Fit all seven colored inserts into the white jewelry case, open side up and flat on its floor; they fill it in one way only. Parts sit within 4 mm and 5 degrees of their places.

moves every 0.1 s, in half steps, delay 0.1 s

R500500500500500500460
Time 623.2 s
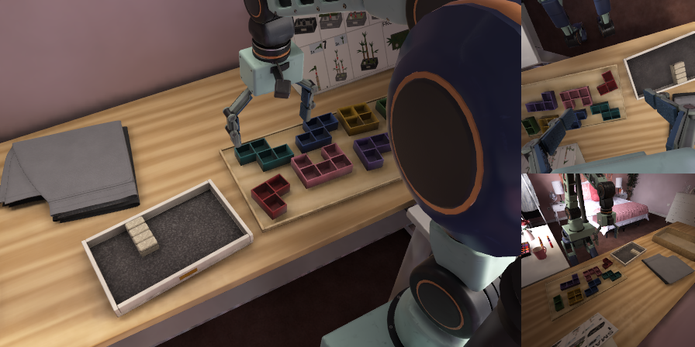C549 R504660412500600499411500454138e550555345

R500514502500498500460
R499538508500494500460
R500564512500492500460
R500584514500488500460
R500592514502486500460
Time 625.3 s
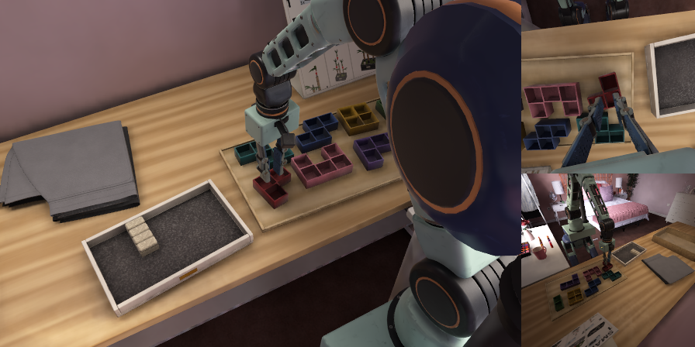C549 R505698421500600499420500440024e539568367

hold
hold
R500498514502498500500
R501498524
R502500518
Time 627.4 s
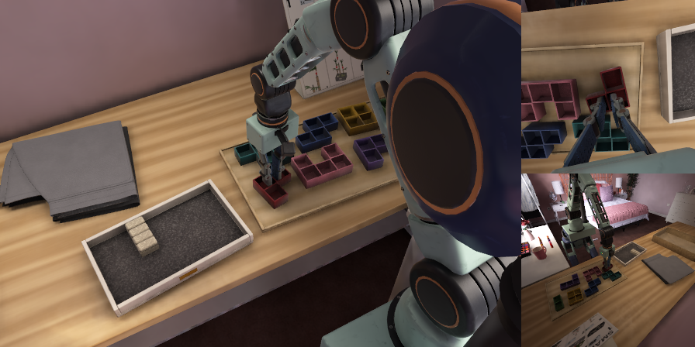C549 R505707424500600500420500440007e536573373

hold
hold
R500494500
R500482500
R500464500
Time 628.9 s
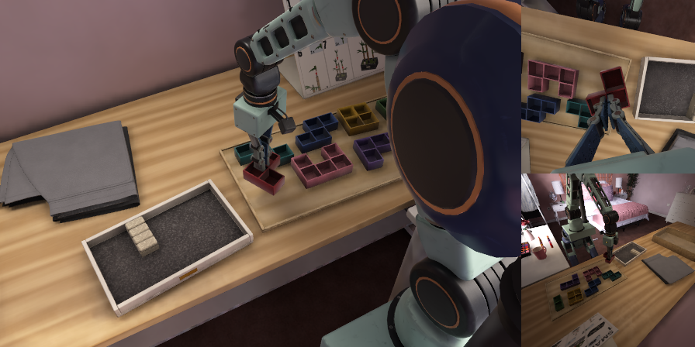C549 R499689419500600500442500419002e541565363

hold
hold
hold
R482500484500492500500
R462500467500482500500
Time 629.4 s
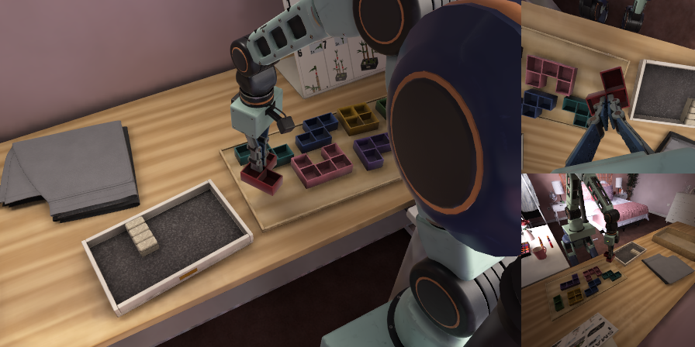C549 R497688417500600500446500416002e541564362

R444500450500474500500
R433500441500468500500
R430500437500464500500
R428500436500464500500
R429500439500466500500
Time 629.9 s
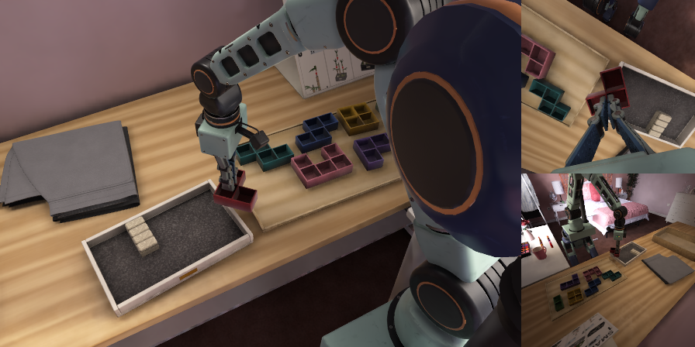C549 R481688402500600500472500404002e536564359

R429500439500466502500
R430500437500466502500
R430498437500466500500
R430500437498466500500
R428500436500466502500
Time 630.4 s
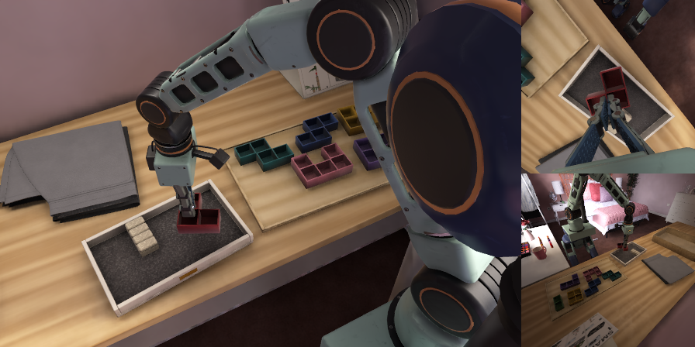C549 R461688385500600500504500400001e528567356

R429502439500466502500
R431500439500464502500
R430504437500464500500
R430506437500466500500
R435510443500470502500
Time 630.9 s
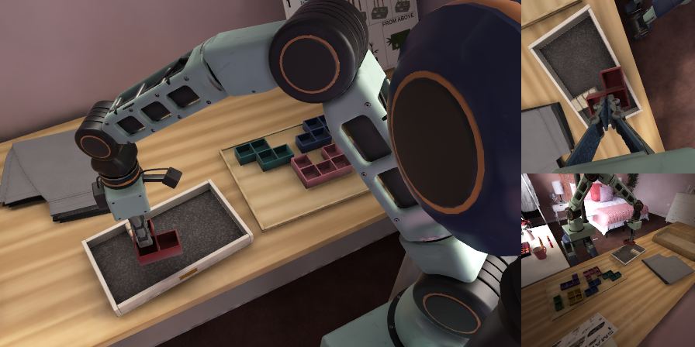C549 R442689368500600500537500407002e517573354

R444510448500472502500
R457508460500478502500
R469510472500484502500
R484524486
R495536495500498500500
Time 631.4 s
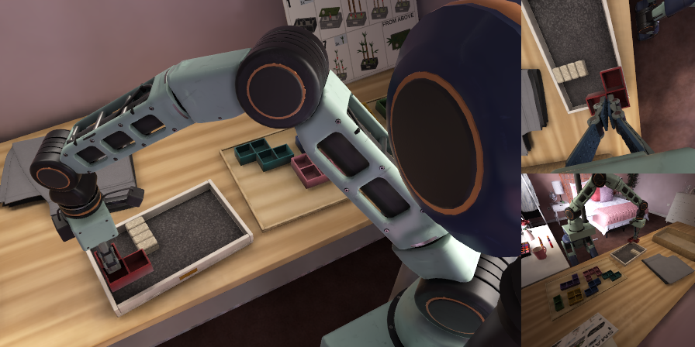C549 R429692357499600500555500417002e508580351

R500534500
R500522502
R500514502
R500510500
R500506500
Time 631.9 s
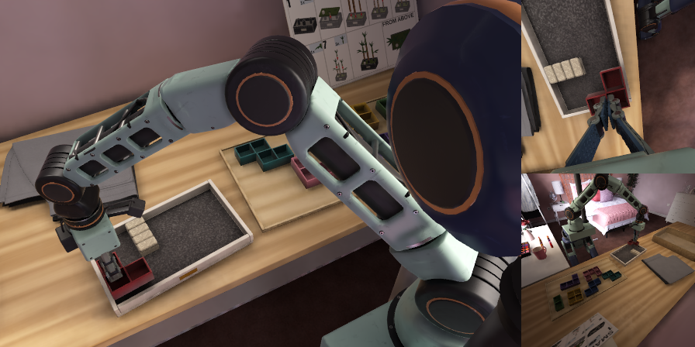C549 R429699357500600500555500417001e505583352

hold
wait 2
R502502500
R504504501
R504506501
R502508500
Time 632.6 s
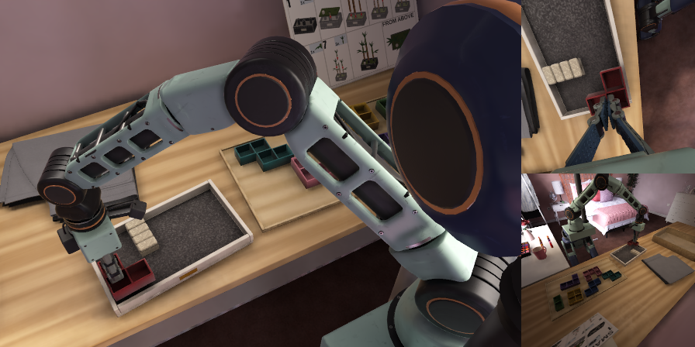C549 R429700357500600500555500417001e505584352

R500512500502500500500
R500514498
R500518498
R500524498
R499522496
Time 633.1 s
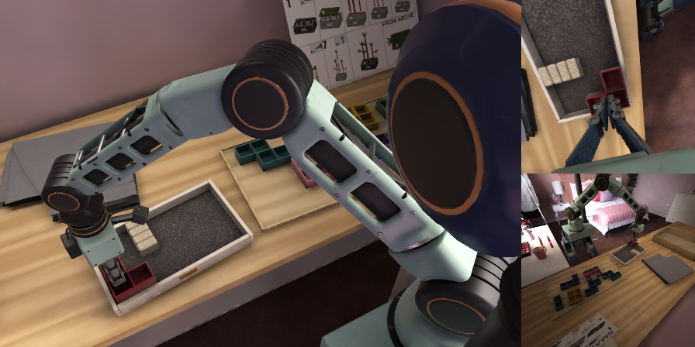C549 R430704357500600501555501417002e503585352

R501518496
R500512498
R500508500
hold
hold
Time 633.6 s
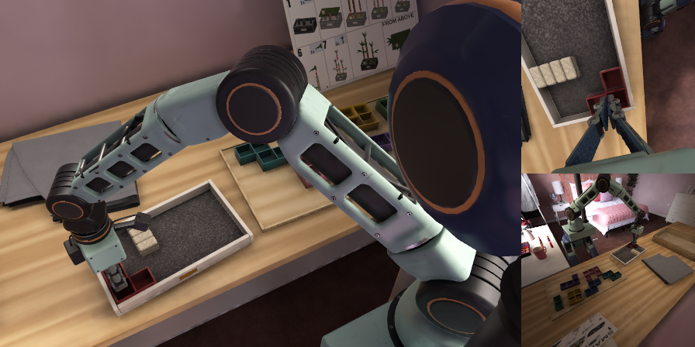C549 R430708356499600501555501417001e502587352

R500502500500500500518
R500496500
R502476500
R504450501
R513434510500508500500
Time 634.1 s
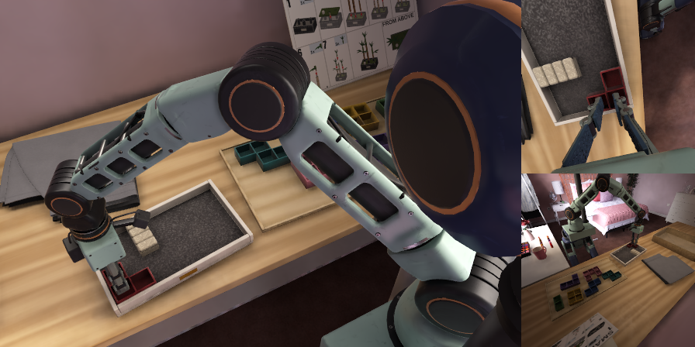C549 R430704357499600501555501417024e503585352

R525432521498516498500
R535442529498516498500
R536452531498516498500
R524472519
hold
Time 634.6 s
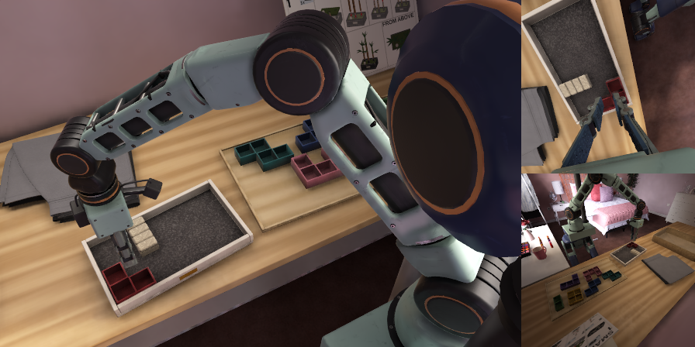C549 R437688363500600500544500410024e513576352

R500502500
hold
R503500504
R520500519500502500500
R542500538
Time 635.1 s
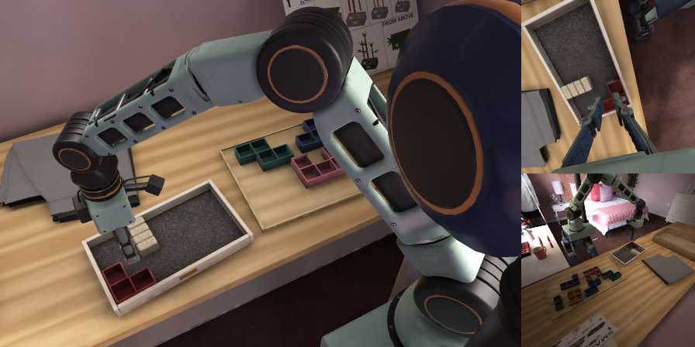C549 R438688363500600500544500410024e514575352

R561500556
R572500566500502500500
R578500570
R580500571500502500500
R579500573
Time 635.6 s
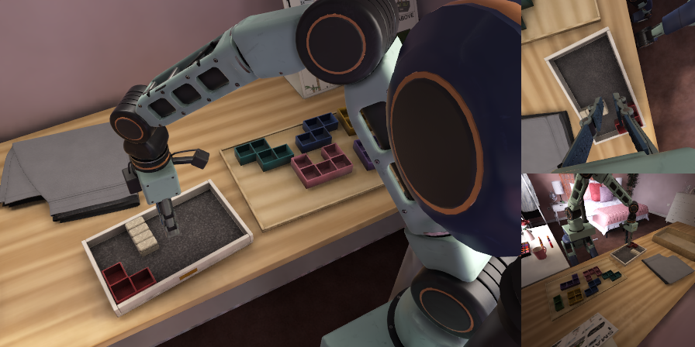C549 R457688380500600500543500410024e525569357

R579500573500502498500
R579500573500504498500
R579500573
R579500573502502498500
R580500571502502498500
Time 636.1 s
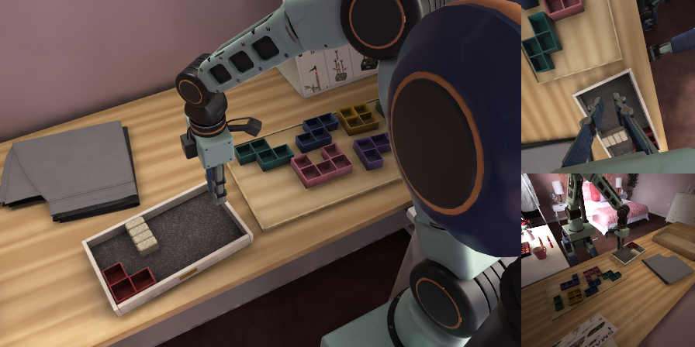C549 R479688400500600500541500409024e537565362

R580498571500504500500
R579500573
R579500573500502498500
R579500573
R578500570502502500500
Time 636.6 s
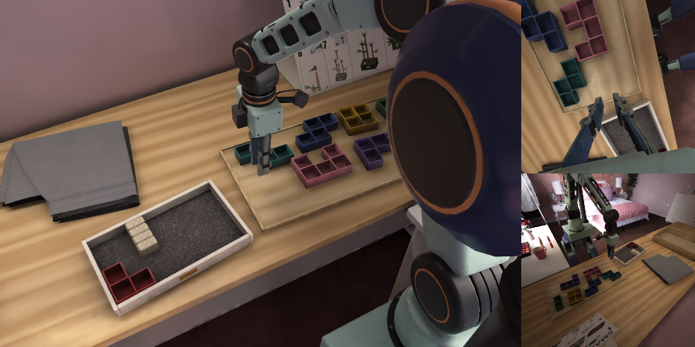C549 R500688419500600499538500408024e548565367

R581500573502504500500
R579500573
R579500573500502498500
R578500570500502498500
R579500573
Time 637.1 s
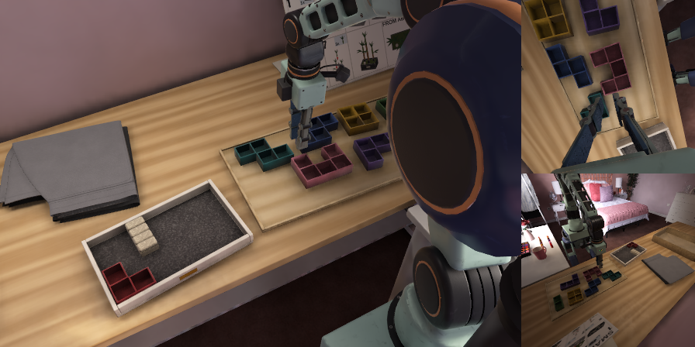C549 R522688439500600500536500407024e557568374

R578500570502502500500
R580500571502504500500
R579500573
R579502573500502498500
R578506570500502498500
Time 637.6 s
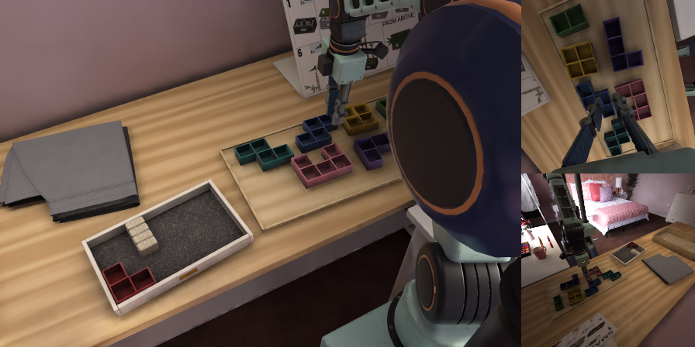C549 R542688457500600500534500406024e566575383

R579508573502504500500
R572512566
R563514557
R549514545
R534514531500502498500
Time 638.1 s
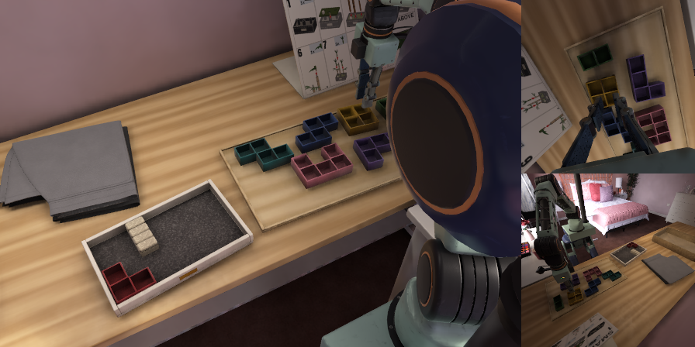C549 R564691476499600500533500405024e574587394

R518524516
R503536506
R500530502
R498516500
R498504498502500500500
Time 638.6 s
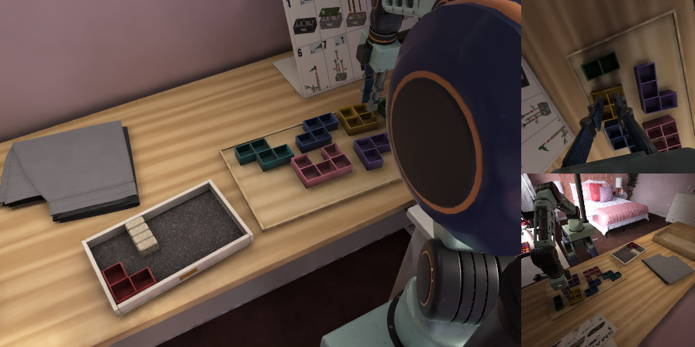C549 R567698479500600499532499405024e575594398

hold
hold
hold
R496512501
R494526503
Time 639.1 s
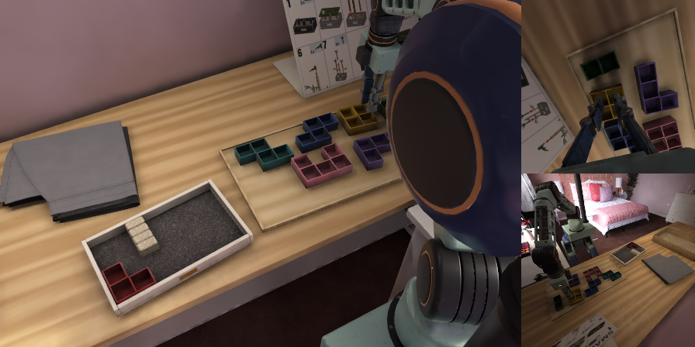C549 R567698479500600500532500405024e575594398

R496536503
R498538502
R500532500
R500522498
hold
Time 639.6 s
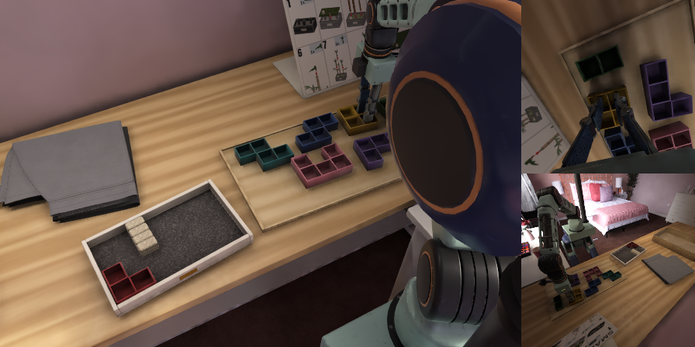C549 R566707479500600500532500405024e575598401

hold
hold
R500500500500500500476
hold
hold
hold
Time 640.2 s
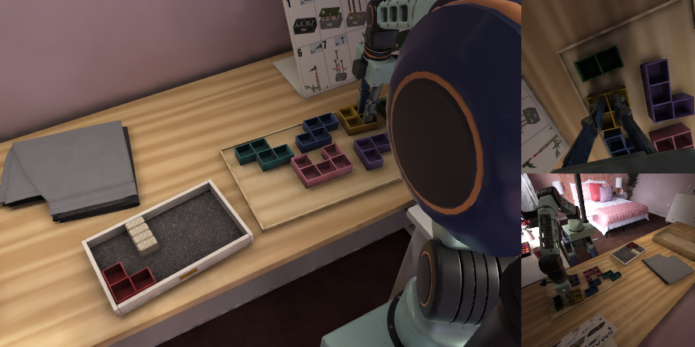C549 R566708479500600500532500405015e575598401

hold
hold
R500494502
R500482500
R500464500
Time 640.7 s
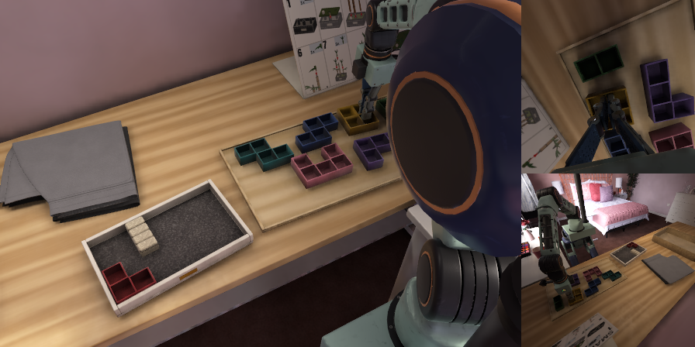C549 R566708479500600500532500405002e575598401

R500446500
R493438495500496500500
R480440483500488500500
R467452476498484500500
R461462473498482500500
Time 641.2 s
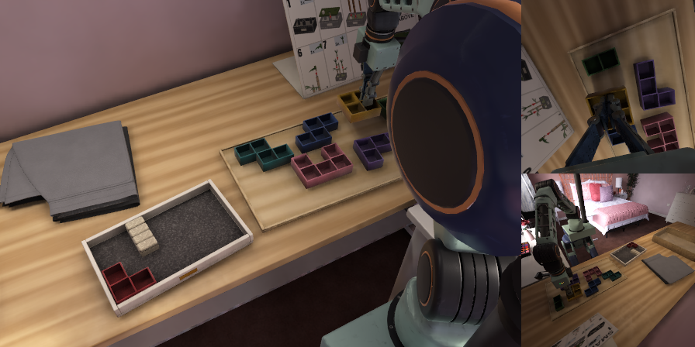C549 R564694478500600501536501407002e574591396

R469476478498486500500
R485488488
R496498498
hold
hold
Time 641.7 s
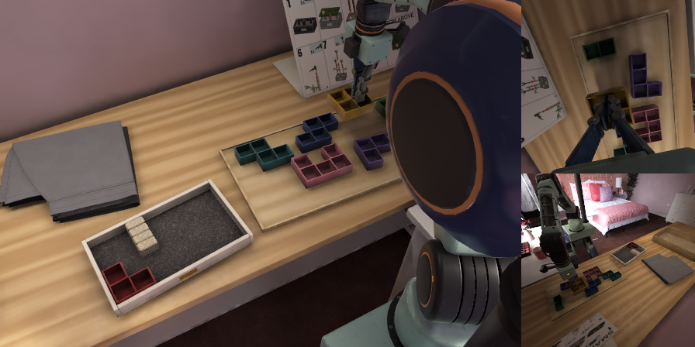C549 R558688474500600500544500410002e572586393

R478500485
R454500466
R432498451502498500500
R421498441502496500500
R413500438
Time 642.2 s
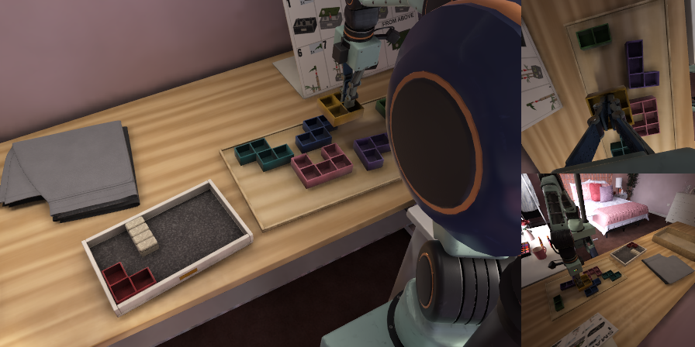C549 R549688467500600500545500411002e569581389

R413500438498498500500
R413500436
R415498437498498500500
R415498439500496502500
R411500438
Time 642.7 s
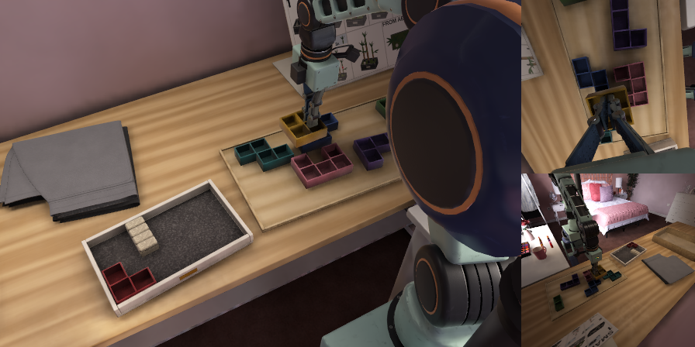C549 R525688450501600500547500412002e559574382

R413500438500498500500
R413500438498498500500
R415500439498496502500
R415500439
R413498436500498500500
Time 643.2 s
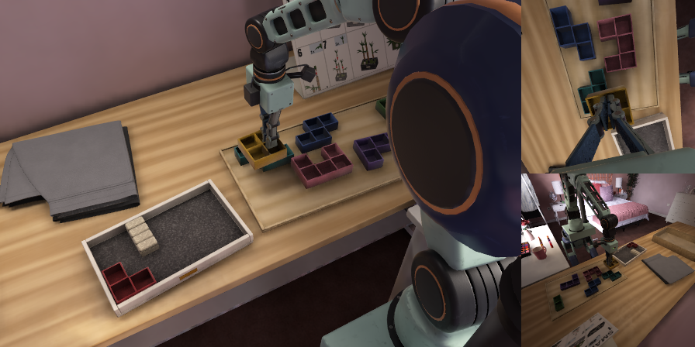C549 R504688435500600500549500413002e548571376

R413500436500498500500
R413500436
R415500439500496502500
R413500438
R413500438
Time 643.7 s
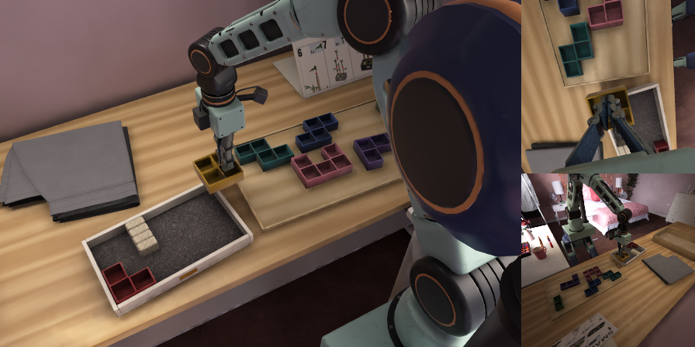C549 R478688416500600501551500414002e537571371

R413500436500498500500
R411498436500496500500
R413500436
R413500438500498502500
R415502439500498502500
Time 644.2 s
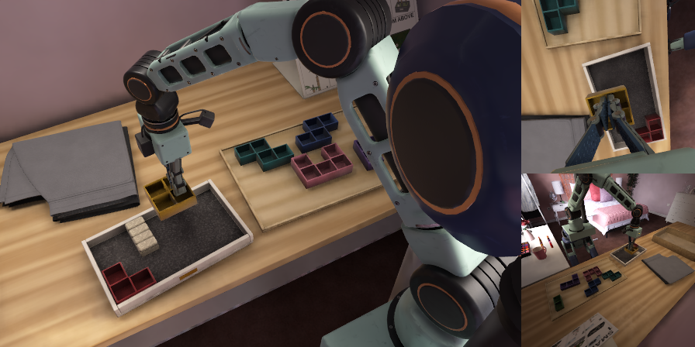C549 R454688399501600501553500415002e523576366

R415504439500496502500
R421508443
R430508451500498502500
R445506461
R463508471
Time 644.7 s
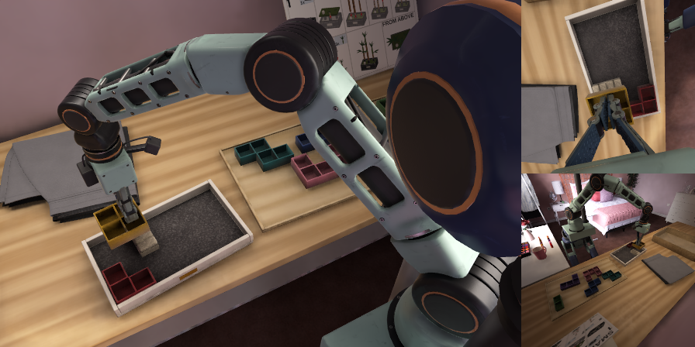C549 R432690384500600501555500417002e509584361

R480522485
R492536497
R500534502
R502522500500498500500
R500512500
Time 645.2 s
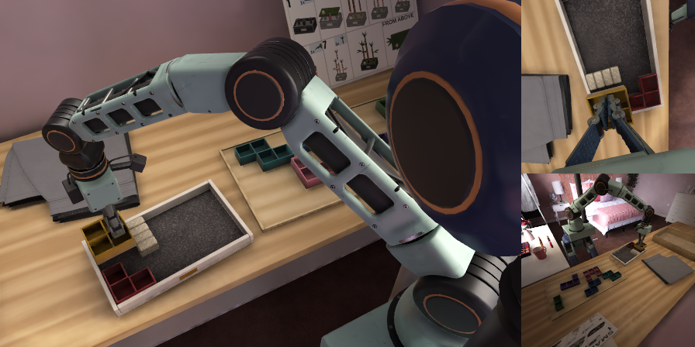C549 R426696380500600500555500417002e504589360

R500510500500500500500
R500506500
hold
R500502500
hold
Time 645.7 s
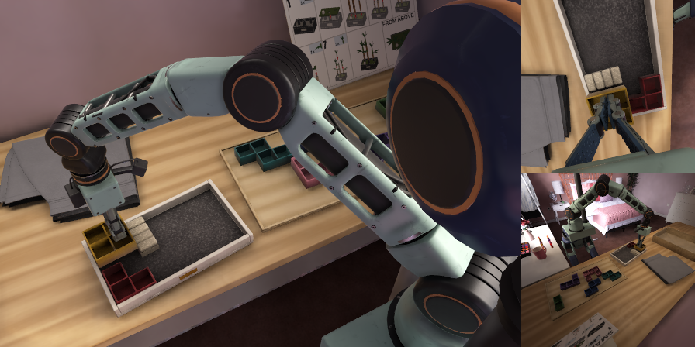C549 R426699380500600501556500417002e504590361

hold
hold
R500502500500500498500
R500504500
R500508500
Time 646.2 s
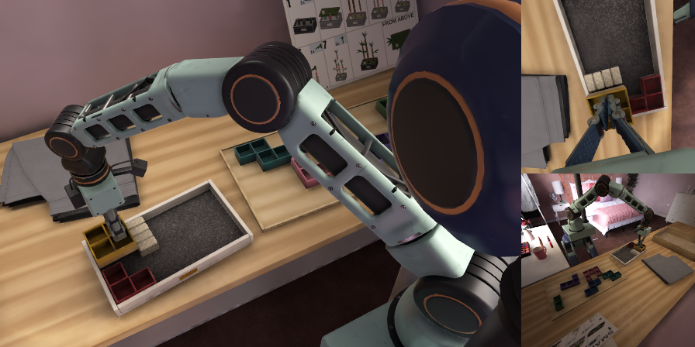C549 R426699380501600501556500417002e503591361

R500508500
R500512500
R500518500
R500524500
R500524500
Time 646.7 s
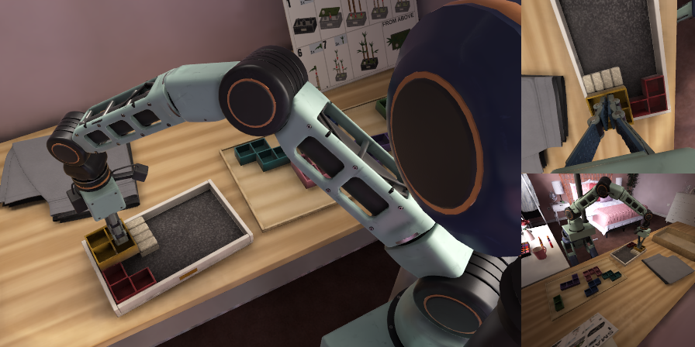C549 R426703380501600501556500417002e502592361

R500520502
R500516502
R500512500
R500508500
R500504500
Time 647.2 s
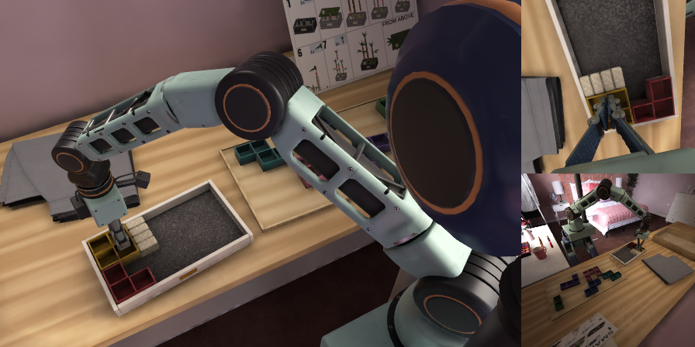C549 R426708380501600501556500417002e501595362

hold
hold
R500500500500500498518
R500496500
R500474500
R502448502
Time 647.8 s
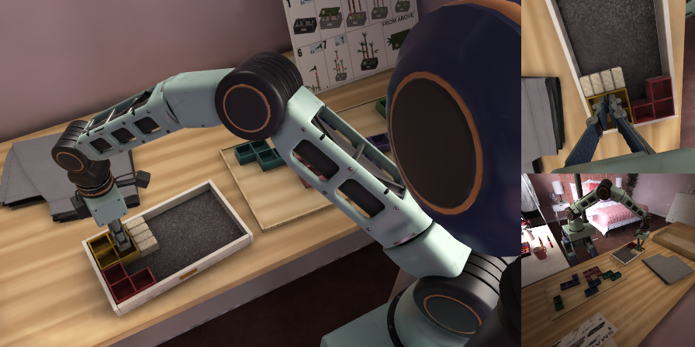C549 R426708380501600500556499417011e501595362

R513436510500504502500
R522434521500510502500
R531440528500510500500
R533450528500510500500
R522472519
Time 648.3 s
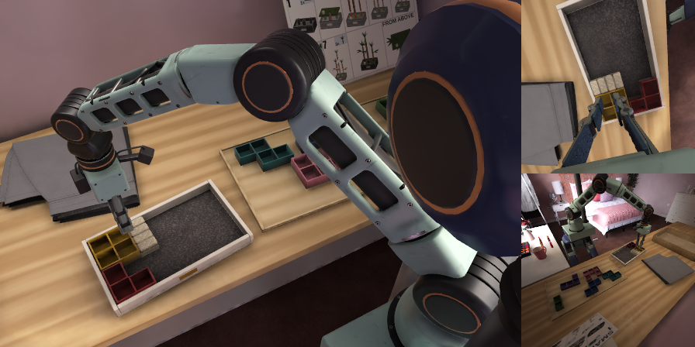C549 R431692384500600501551500414024e508586361

R507492507
hold
hold
R520500519
R542500538500502500500
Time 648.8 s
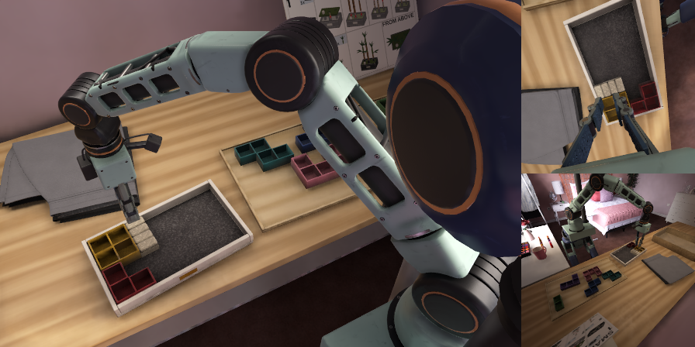C549 R433688386500600500549500413024e511583362

R561498556
R572498566500502500500
R578500570
R576500568500502500500
R580500571500504500500
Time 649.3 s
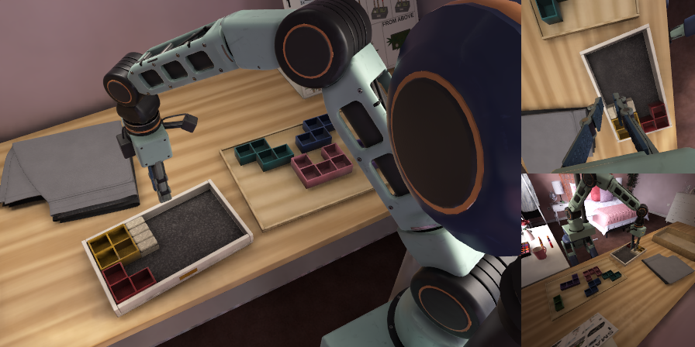C549 R450688401500600500548501412024e521578367

R580500571
R578500570500502498500
R578500570500502498500
R578500570500504498500
R578502570
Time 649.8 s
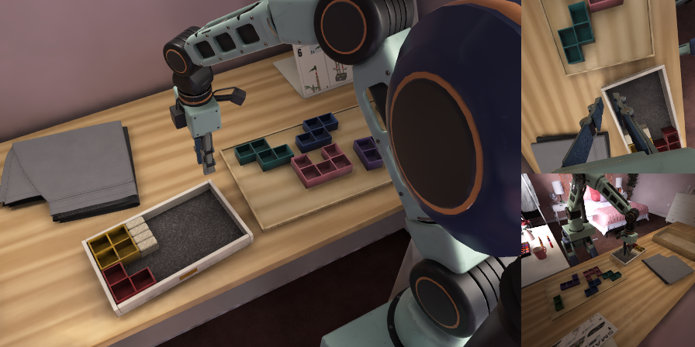C549 R471688420500600500545500411024e533575373

R576504568500502500500
R576508568500502500500
R569512563500502500500
R561516556500502498500
R549514543500502498500
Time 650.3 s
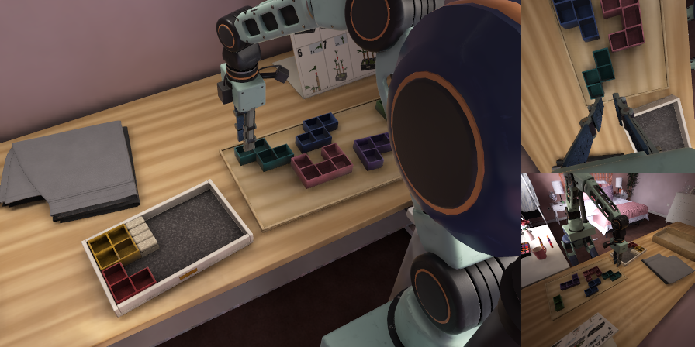C549 R492690438500600500543500410024e543577380

R533514528
R516524516502502500500
R505536507
R500530500
R500516498
